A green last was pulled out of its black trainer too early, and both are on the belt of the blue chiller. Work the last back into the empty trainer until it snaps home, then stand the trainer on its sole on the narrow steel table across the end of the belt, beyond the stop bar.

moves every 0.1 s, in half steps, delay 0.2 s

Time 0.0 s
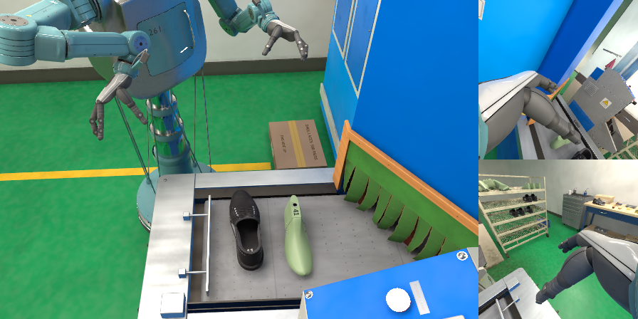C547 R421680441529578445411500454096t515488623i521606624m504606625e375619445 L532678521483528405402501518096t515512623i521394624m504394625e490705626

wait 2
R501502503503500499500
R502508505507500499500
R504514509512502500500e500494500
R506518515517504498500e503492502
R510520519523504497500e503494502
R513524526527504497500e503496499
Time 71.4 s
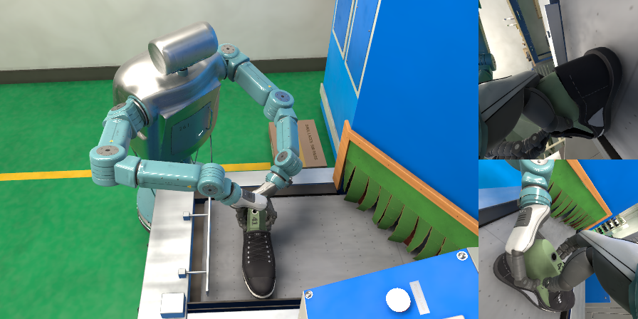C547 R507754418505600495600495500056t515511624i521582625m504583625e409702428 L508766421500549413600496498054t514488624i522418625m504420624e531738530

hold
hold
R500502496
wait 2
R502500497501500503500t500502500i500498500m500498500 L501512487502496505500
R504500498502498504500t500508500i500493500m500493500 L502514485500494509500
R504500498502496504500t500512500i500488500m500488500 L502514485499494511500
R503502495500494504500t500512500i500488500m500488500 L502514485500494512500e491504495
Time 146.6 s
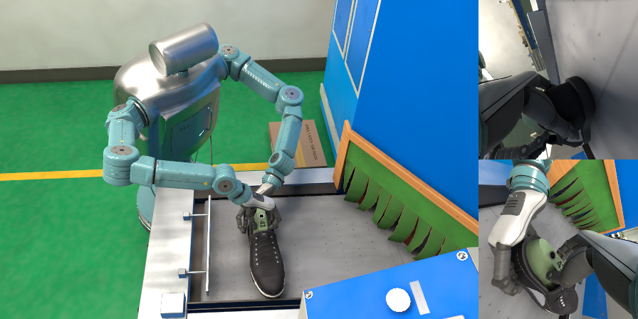C547 R512765422503597476599500511030t515525624i520570625m504569625e417703429 L510779429513549414599501515091t515507624i520404627m504399625e541742542

R502482492509500500500
R500486496
hold
hold
hold
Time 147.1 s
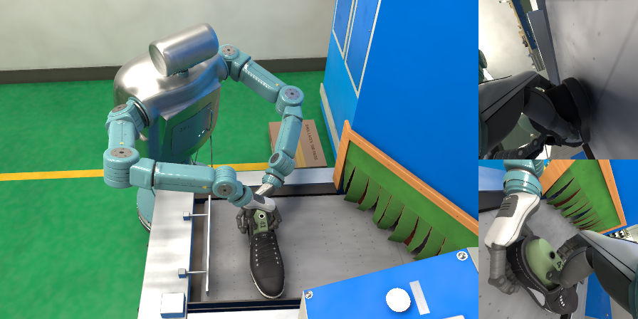C547 R513764421502598482599500511030t515525624i520570625m504569625e417704428 L510779429513549414599501515091t515507624i520404627m504399625e541742542

R500502504496500500500 L498500499503502499500t500494500i501498498m500505500
R501508507492500498500 Lt500489500i501503498m500511500
R501516507492500498500 Lt500488500i501506499m500512500
R500518504494500499500 Li500509499m500512500
R500522500e508498502 Lt500503500i500510500m500505500
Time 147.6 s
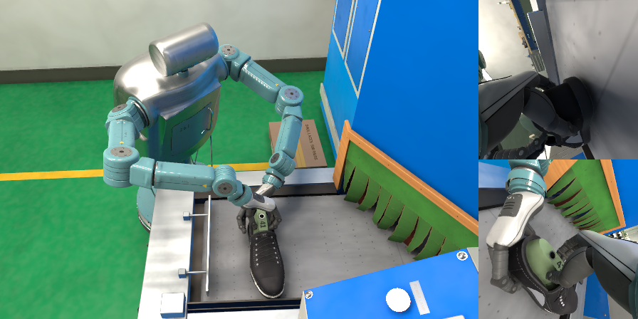C547 R513765422503597477599500511030t515524624i520570625m504569625e417704429 L510779429513550414599500514075t515499624i521408626m504410625e541742541

R499526497 Li500505500m500505500
R499530497 Lt500497500i499500500m500501500
R499532497 Lt500477500i500509500m500505499
R499532497 Lt502459496i499521498m500511498
Lt503448490i499529495m501516497
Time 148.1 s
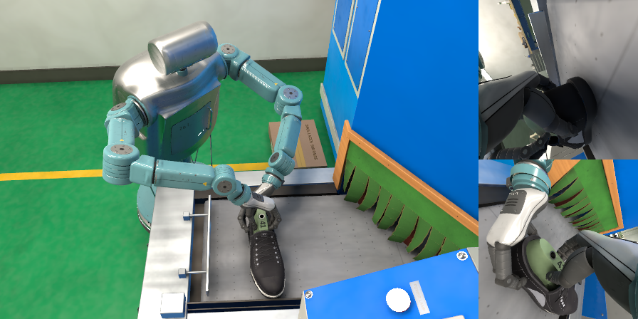C547 R513766422504597475599499511030t515524624i520569625m504568625e417703429 L510779429513550414599500515068t515499624i521416626m504415625e540742541

R498520496501500503500 L498506496
R498510499 L498508496t504450489i500529494m501517496
R498504499 L498510495t504452490i500528494
R498500499 L497512494t504454491i500526495m500516497
R498500499 Lt504457493i500524496m500515497
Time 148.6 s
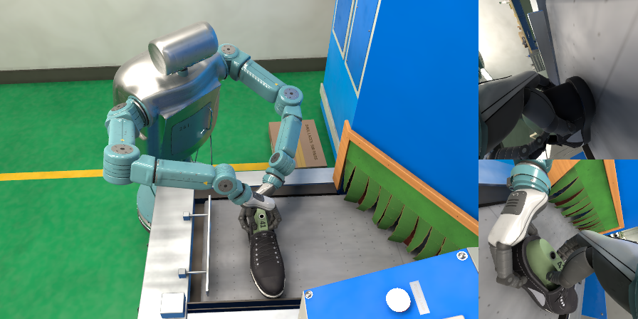C547 R513765422503597475599500511030t515524624i520569625m504569625e417703429 L510779429513549414599500515066t514498624i521417625m504416625e541742541

Lt504461495i500521497m500513498
Lt504465496i500518497m501511498
Lt504467497i500516498
Lt503470498i500515499m501510499
R501496498 Lt503471498m500510499
R501494498 Li500515499
R501494498 Lt504468497i500516498
Lt504466497i500518498m501511499
R501494498 Lt504465497
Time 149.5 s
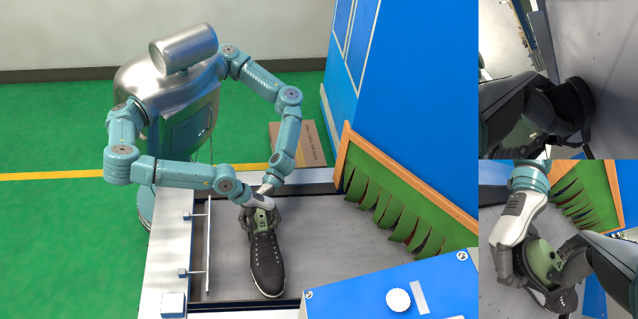C547 R513765422503597476599500511030t515524624i520569625m504569625e417703429 L510779429513549414599500515067t514498624i521417625m504416625e541742541

Lm501511498
Lm500511498
R500494500
R500492500
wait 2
R501490498 L500514496
hold
R500490500
